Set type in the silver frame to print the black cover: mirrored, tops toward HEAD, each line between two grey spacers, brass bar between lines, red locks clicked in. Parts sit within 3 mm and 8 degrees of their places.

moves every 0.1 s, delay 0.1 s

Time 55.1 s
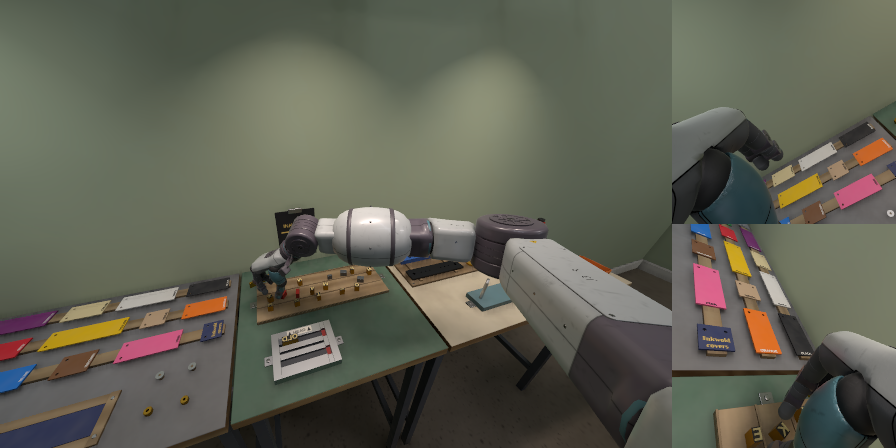C529 R451630379497600501407497537012t521535653i523581655m508554593e588566346 L373529298499600500534500406119t522514652i530370654m506370654e335537189

R479503529500473501500
R479504529500472501500
R481505524500475501500e454520503
R485505519500480501500
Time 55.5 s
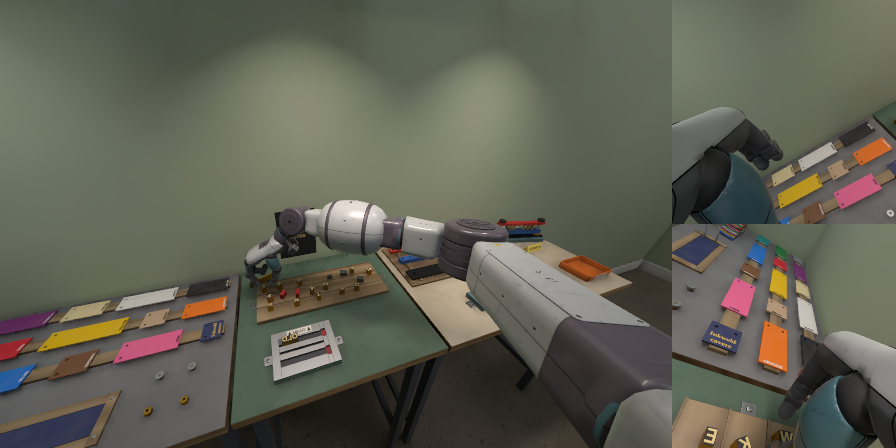C529 R441631393495600499400495494012t521535653i523581655m508554593e572569349 L373529298499600500534500406119t522514652i530370654m506370654e335537188

R491504511500488500500
R497501505501495500500
hold
R501501500
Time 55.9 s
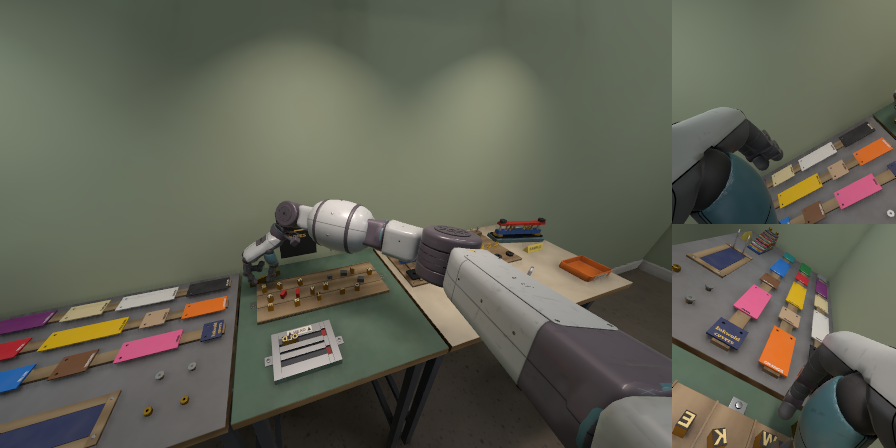C529 R438632397495600498402495479012t521535653i523581655m508554593e561574349 L373529298499600500534500406119t522514652i530370654m506370654e335537189

hold
hold
hold
hold
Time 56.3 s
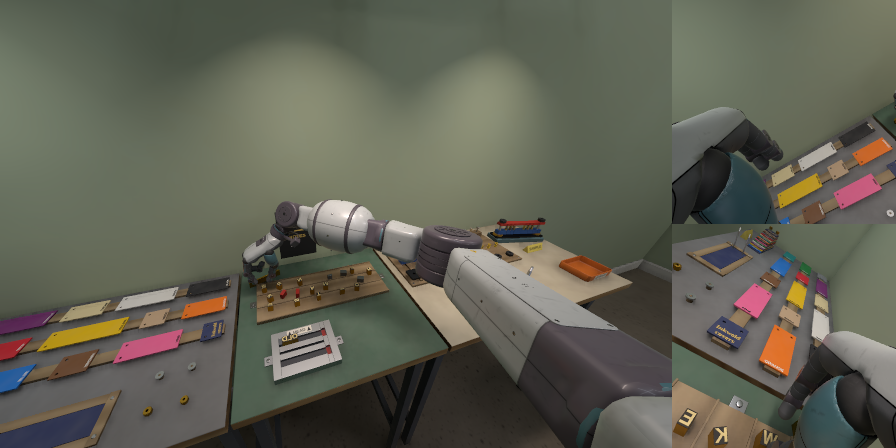C529 R438632397495600498402495479012t521535653i523581655m508554593e561574349 L373529298499600500534500406119t522514652i530370654m506370654e335537188

R501502499
R501506499
R500510500
R500511500500501500500
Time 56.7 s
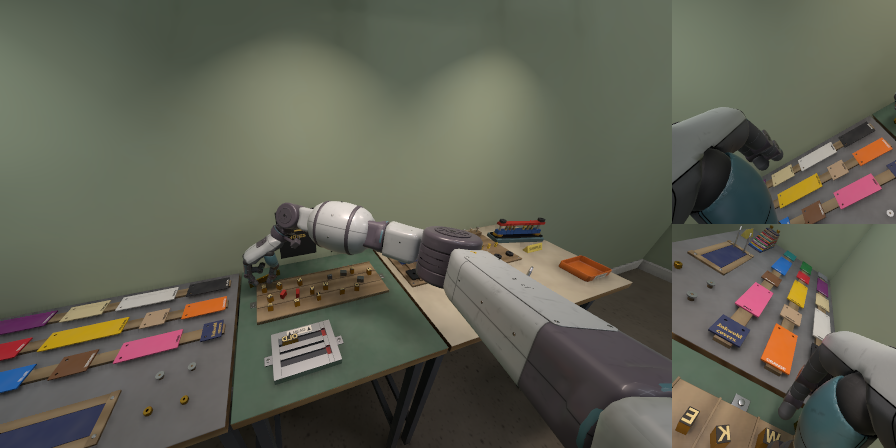C529 R438634397495600499402495479012t521535653i523581655m508554593e561574349 L373529298499600500534500406119t522514652i530370654m506370654e335537189

R500511500
R500510500
R500507500
R500505500
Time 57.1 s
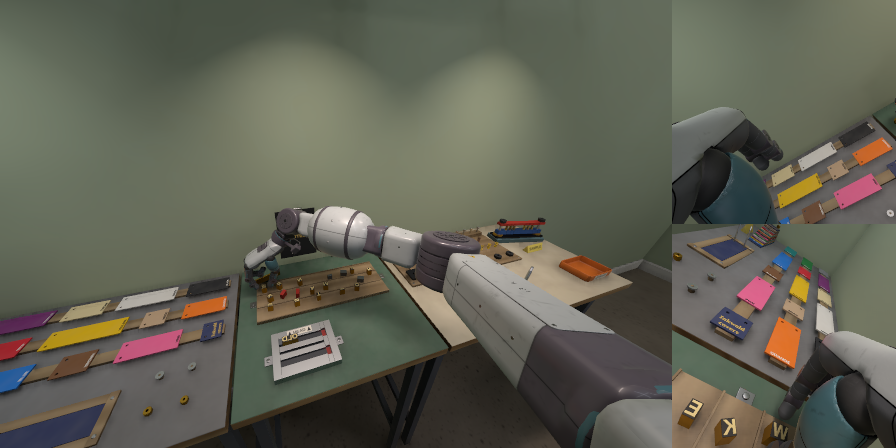C529 R438638397495600498402495480012t521535653i523581655m508554593e560577348 L373529298499600500534500406119t522514652i530370654m506370654e335537188

hold
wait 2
Rt500501500i500498500
Rt500504500i500495500
Ri500495500
